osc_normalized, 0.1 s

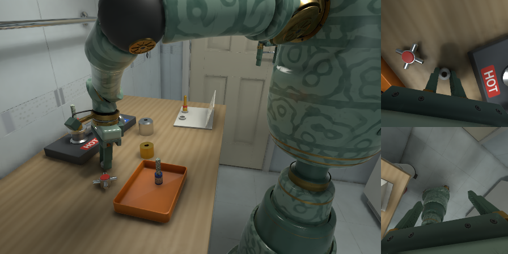R 414 -231 203, 0 0 -100, 0 -100 0, 110. L 305 568 18, -1 13 -99, 100 -1 -1, 26. Base. Camera -266 698 409, 72 -53 -45, -58 -81 3

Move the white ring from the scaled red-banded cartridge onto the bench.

[0.000, 0.000, 0.000, 0.000, 0.000, 0.000, -1.00, 0.001, -0.001, -0.009, 0.000, 0.000, 0.000, 0.64, 0.000, 0.000, 0.000]
